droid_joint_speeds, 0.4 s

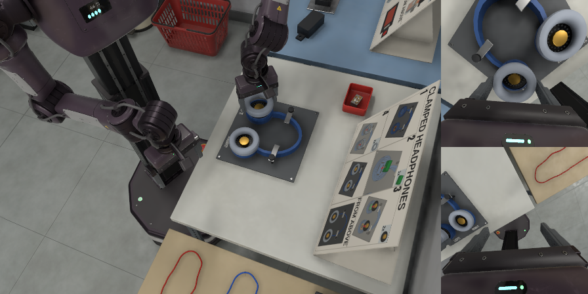R joints -8 0 -22 117 -10 -109 31, 367 -80 180, 0 0 -100, 0 -100 0, 110. L joints 48 62 -94 112 -56 -33 -73, 296 244 63, 0 0 -100, -40 -92 0, 87. Torso joints 944. Base. Camera 877 -220 1070, -46 24 -85, 64 75 -14

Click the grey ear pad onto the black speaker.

[0.00, 0.00, 0.00, 0.00, 0.00, 0.00, 0.00, 0.00, -0.04, -0.04, -0.02, -0.09, 0.08, -0.01, -0.07, 0.30, 0.000, 0.000, 0.000, 0.000]
